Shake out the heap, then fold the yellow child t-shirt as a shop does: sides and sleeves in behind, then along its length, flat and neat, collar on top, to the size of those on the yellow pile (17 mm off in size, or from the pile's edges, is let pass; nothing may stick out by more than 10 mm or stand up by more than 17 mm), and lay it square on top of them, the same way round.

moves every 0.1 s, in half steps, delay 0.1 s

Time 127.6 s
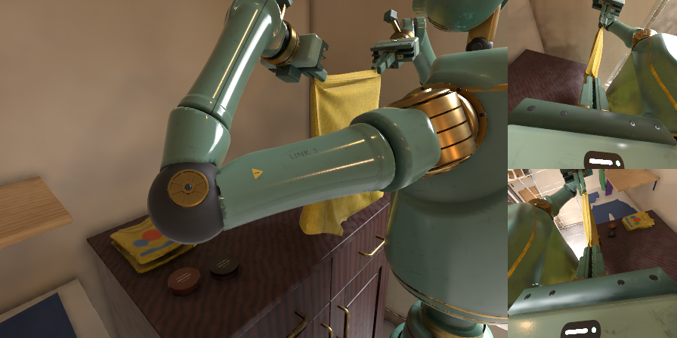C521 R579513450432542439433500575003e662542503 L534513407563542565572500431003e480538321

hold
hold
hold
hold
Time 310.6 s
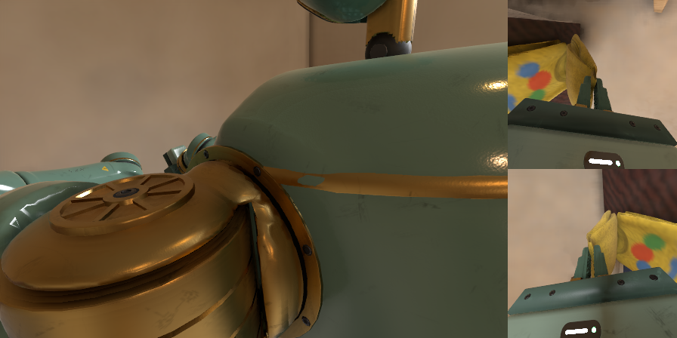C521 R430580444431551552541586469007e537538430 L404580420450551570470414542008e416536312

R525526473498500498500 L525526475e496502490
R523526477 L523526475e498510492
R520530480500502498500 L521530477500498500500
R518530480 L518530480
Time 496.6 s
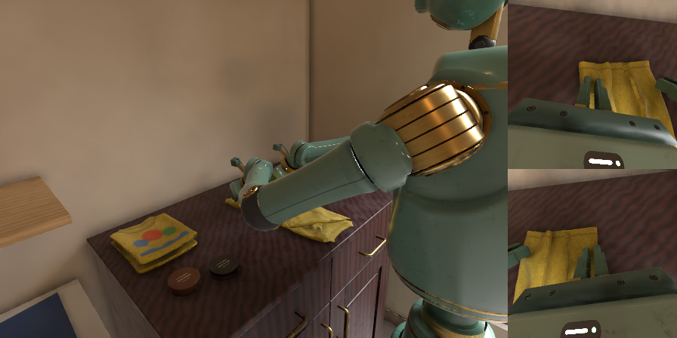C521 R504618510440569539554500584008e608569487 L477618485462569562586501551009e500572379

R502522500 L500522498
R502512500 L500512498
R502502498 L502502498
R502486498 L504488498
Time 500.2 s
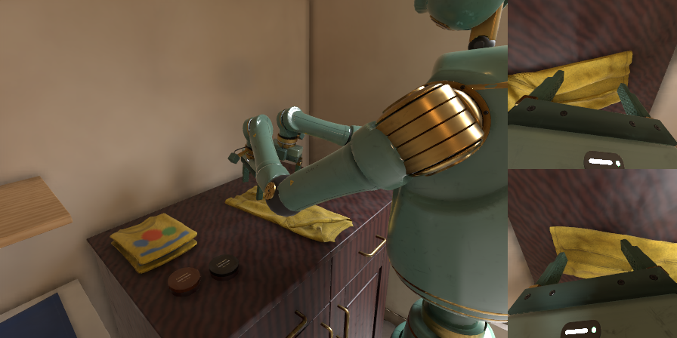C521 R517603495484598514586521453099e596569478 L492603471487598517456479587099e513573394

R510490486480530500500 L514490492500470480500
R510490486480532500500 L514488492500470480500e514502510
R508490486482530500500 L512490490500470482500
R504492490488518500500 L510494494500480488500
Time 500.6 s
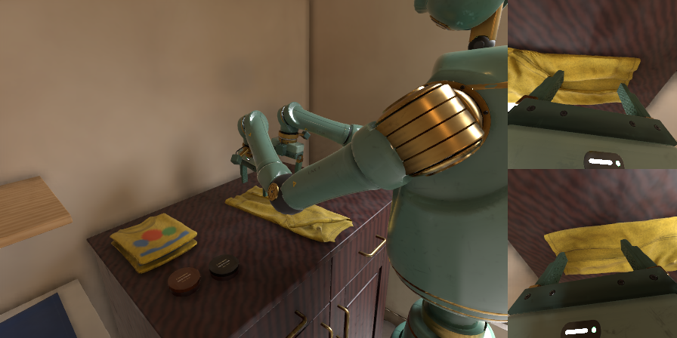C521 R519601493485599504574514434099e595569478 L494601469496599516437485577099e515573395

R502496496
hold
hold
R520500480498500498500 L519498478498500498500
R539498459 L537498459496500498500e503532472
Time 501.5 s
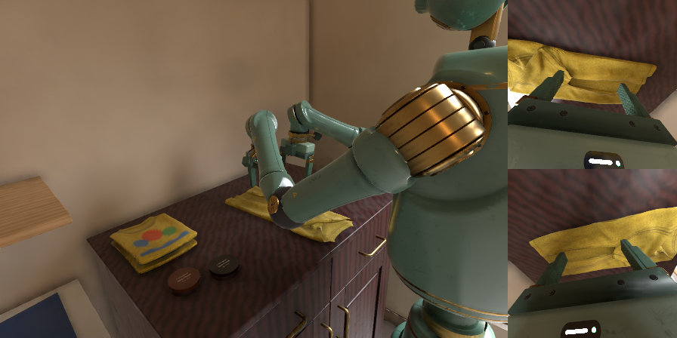C521 R528600483487599498568508427099e602574480 L504600459501599513430491571099e513579388

R531500469496498496500 L531502467496502496500
R514500488 L514500486
L504498498498500496500
R500500500 L500500500
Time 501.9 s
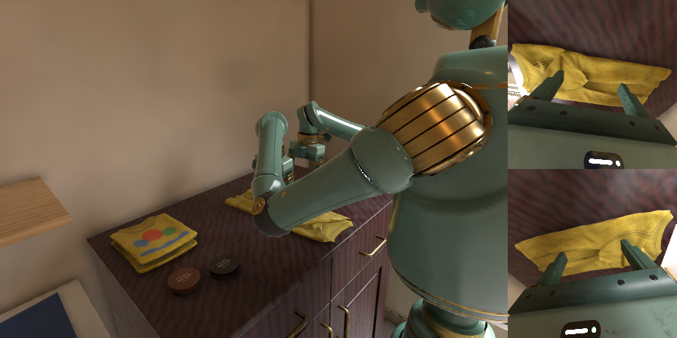C521 R534600476488599496569505428099e608573485 L510601453503599512431494572099e505577381

hold
hold
hold
L502498500
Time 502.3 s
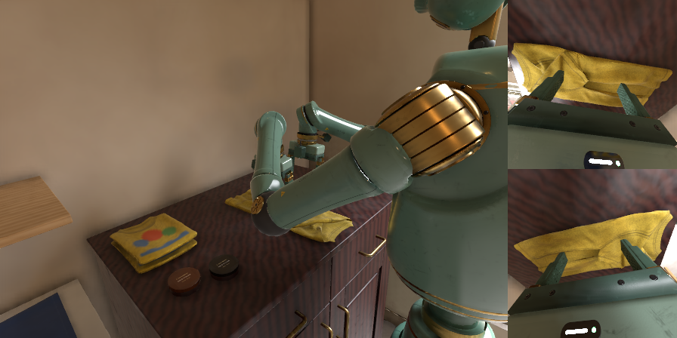C521 R534600476489599496569505428099e608573485 L510601453504599511430495571099e505577381

hold
hold
hold
R525504477496500504467 L523504475504500496467e485506468
R549510453490500508500 L545510451510500490500e473510439
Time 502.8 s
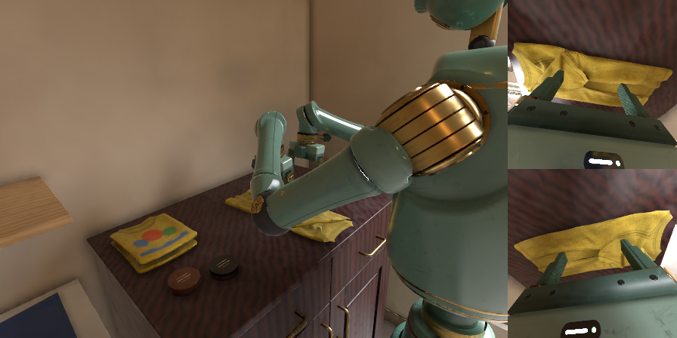C521 R534600476489599496569505428099e608573485 L510601453504599511430495571099e505577381

R561514441488500512500 L557514439512500488500e474516427
R561514441486500512500 L559514439512502486500e490526430
R559516443486500510500 L559514441510502486500e504534434
R559514443486500510500 L557514441510500486500e514538434
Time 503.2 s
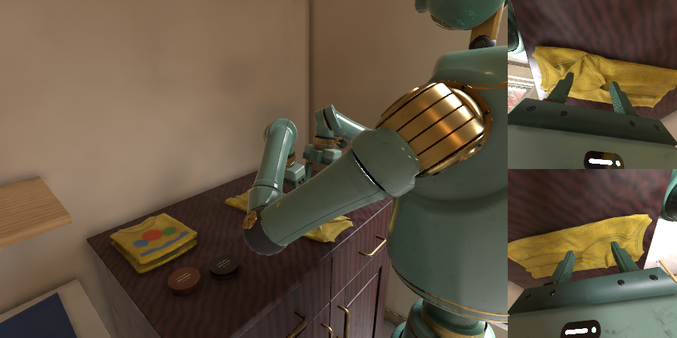C521 R545603466481598489569505427066e620580485 L520603442511598519430494571066e501580367

R561512441486500510500 L559514439510500486500e522538431
R557512445486500510500 L555514443510500486500e524536433
R535508465 L535508463e517522458
R514504486
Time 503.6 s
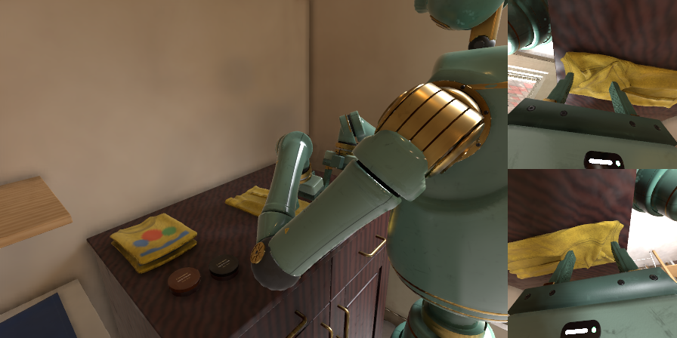C521 R557606454473594480568504427066e634588480 L532606430521594526430496571066e505588353

L500500500
hold
R500502496500498500460 L504502500500500498460
R494516482498498500500 L518516502500502496500
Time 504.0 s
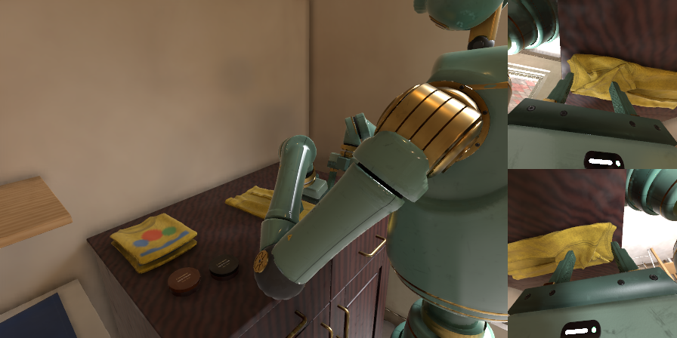C521 R559606453473594479568503427066e636589480 L534607428522594526430496571066e506589352

R487534466494498500500 L530534505500502494500
R485542456492500500500 L536544507500502494500
R485542458494500500500 L536542507
R491532472 L526534503502500498500e538524495
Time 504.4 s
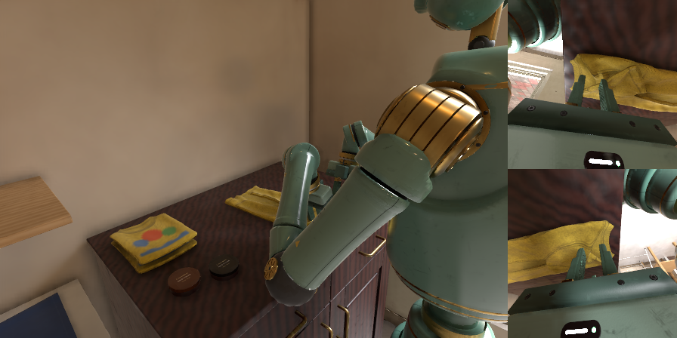C521 R557612447473593475569500428026e635593474 L539613430526593526430499572026e511593351

R498524488 L512524502502500498500e530518491
R500520498500500502500 L502520500
R500520498e509512478 L500518500
R500520498e506512480 L502520500
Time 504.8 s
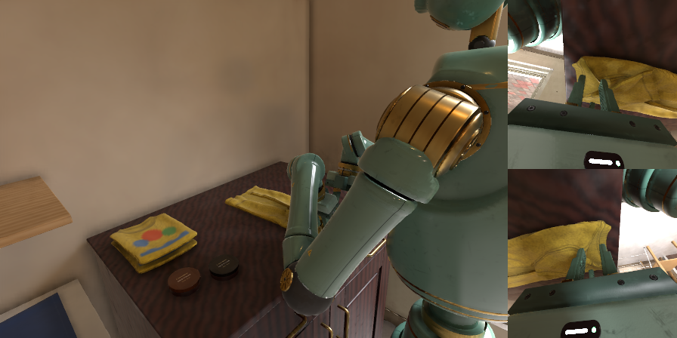C521 R555618443473593474569500428026e636597468 L542619430527593526431500572026e518597350

R500518498e506510484 L502518500
R500510498 L500512500
hold
R500500500
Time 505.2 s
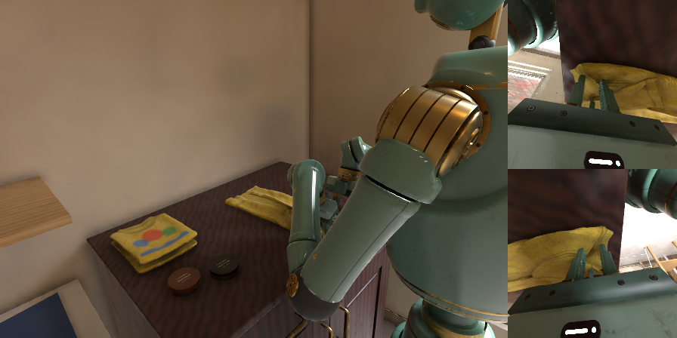C521 R555622443473593474569500428026e637599465 L542622430527593527431500572026e520599349

hold
R500500500500500500497 L502500500500500500497
R502498498
R502498498500500500497 L504498498500500500497
R504500498 L504498496
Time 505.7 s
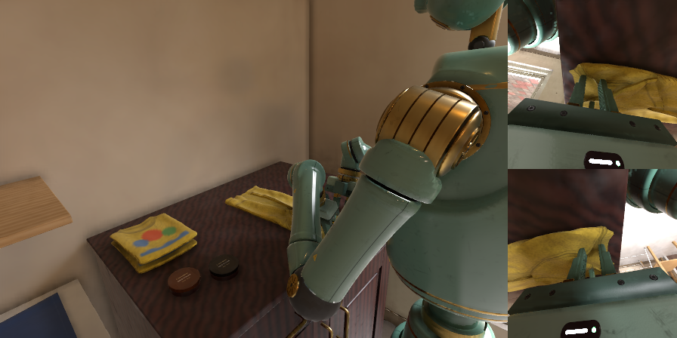C521 R555622443473593474569500428023e637599465 L542622430527593527430500572023e520599349

R504500496500500500497 L502500496500500500497
L502500496
R502498496500500500497 L502500498500500500497
L502500498
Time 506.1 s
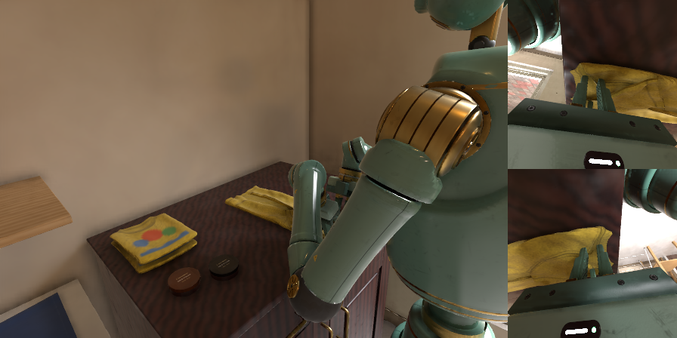C521 R556622442473593474569500428017e637599465 L543622430527593527430500572017e520599348

R502500500500500500497 L502498500500500500497
hold
R500500500500500500497 L500500500500500500497
hold
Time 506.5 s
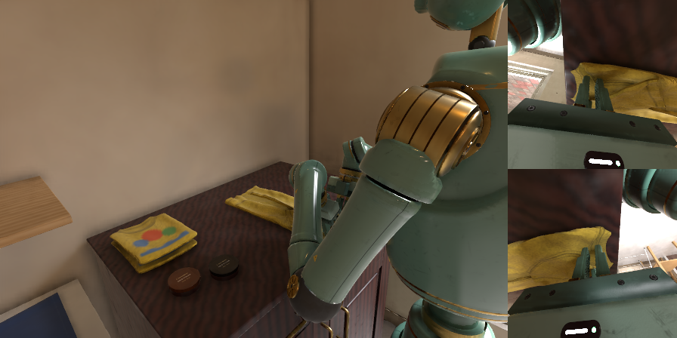C521 R556622442473593474569500428011e638599465 L543622430527593527430500572011e520599348

R500498498500500500497 L500500498500500500497
hold
hold
hold
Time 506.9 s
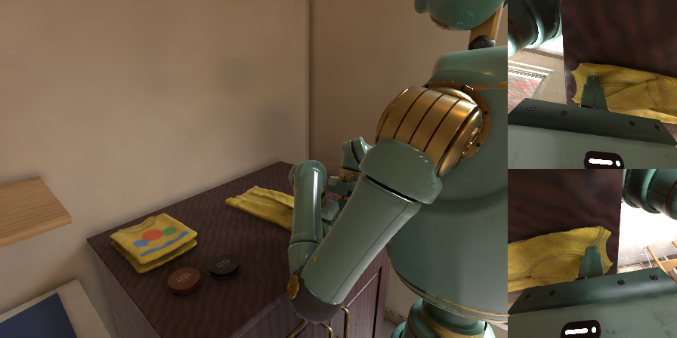C521 R556622442473593474569500428000e638599465 L543622429527593527431500572000e520599348

R502496502 L498496498
R504494504 L496494496
R506494506 L496492496
R506494506 L496494494
R508496506 L494496494
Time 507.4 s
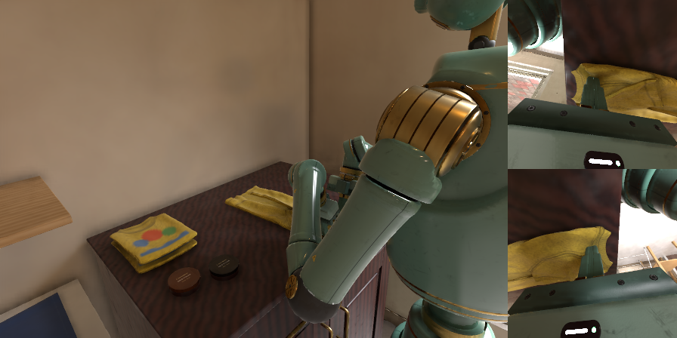C521 R557621443473593474569500428000e638598466 L542621429527593527430500572000e519598347

R508498506 L494498492
R508500506 L494500492
R508500508 L494500492
R508500508 L492500492
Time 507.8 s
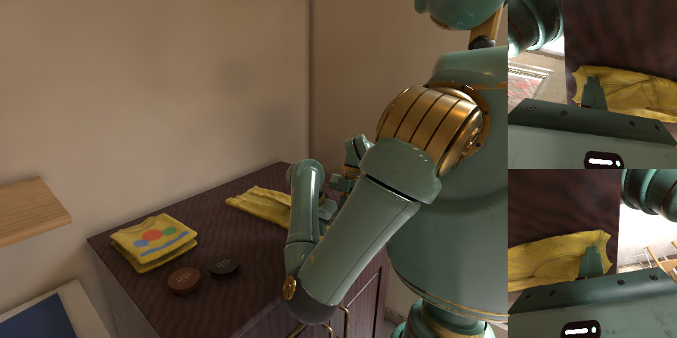C521 R558620444473593474569500428000e640598467 L541621427527593527431500572000e518598346

R508500506 L492500492
R506500504
hold
L500500498
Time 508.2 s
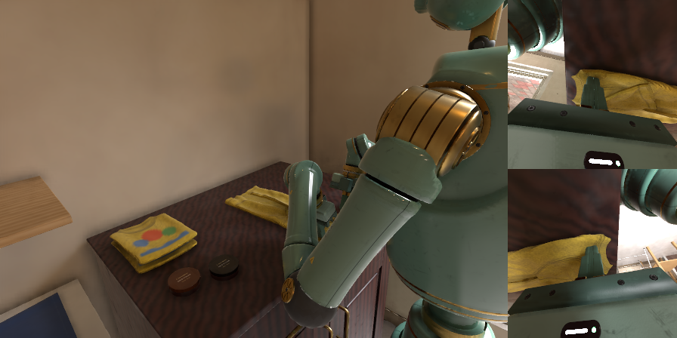C521 R560621445473593474569500428000e641598468 L540621426527593527431500572000e517597344

hold
R500498500500500500528 L500498500498500500528
R502488506502500498500 L498488502496500502500e494496514
R506480514506500494500 L496480504496500506500
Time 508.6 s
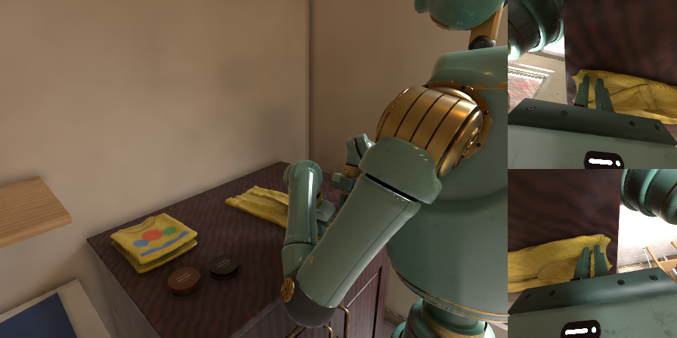C521 R560620445473593474569500428024e641597468 L539621426527593526431500572026e517597344

R506492512506500494500 L496492504496500506500
R502512508504500496500 L496512502496500504500
R502524504502500496500e502510486 L498522500496500504500
R502524504502500496500 L498522500496500504500
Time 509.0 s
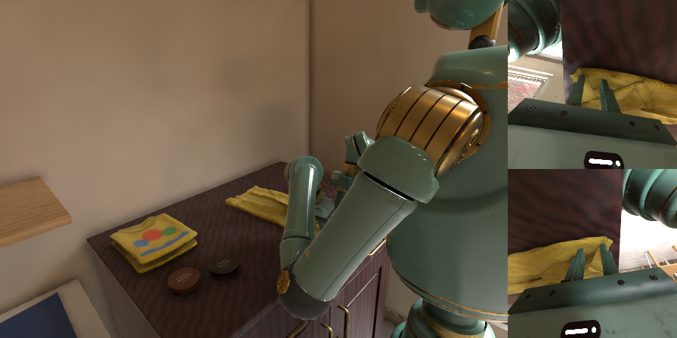C521 R561620448476594477569500428028e640596471 L538621427523594523430500572028e516596347

R500514502 L498514500
R500504500502500500500
R500500500
hold
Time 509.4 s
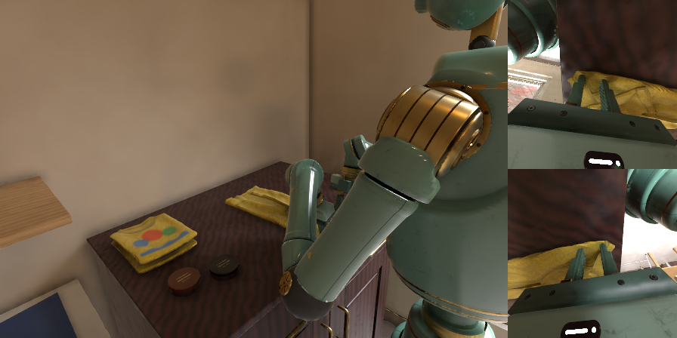C521 R561623448477595478569500428028e640597469 L538623427522595522430500572028e517597348

hold
hold
R498486500 L500488502
R494472500 L498474504
R492464502 L498464506
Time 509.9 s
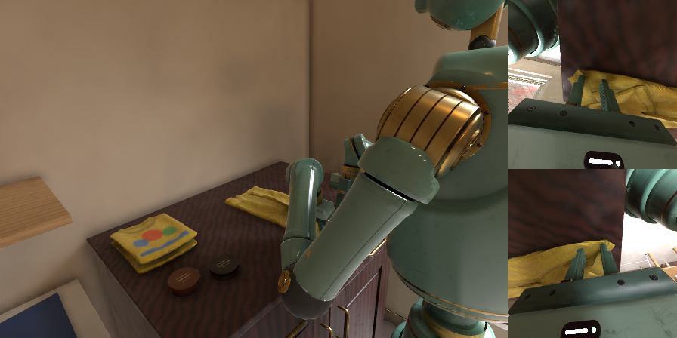C521 R561621448478595478569500428028e640596470 L538621427522595522430500572028e516597348

R494466500 L498466504
R498478498 L500478502
hold
L500498500
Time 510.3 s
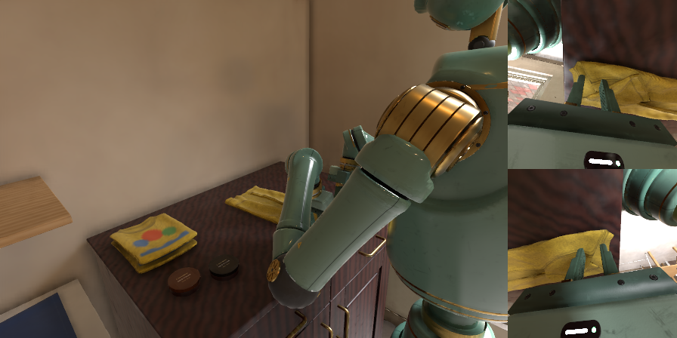C521 R559615448478595478569500428028e637593474 L538616428522595522430500572028e512593351

hold
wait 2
R472496511500500500532e476500497 L489496524500500498532e507502522
R445492523498500502500e452496495 L475492551502500498500
R431490528e442492495 L467492563502500498500
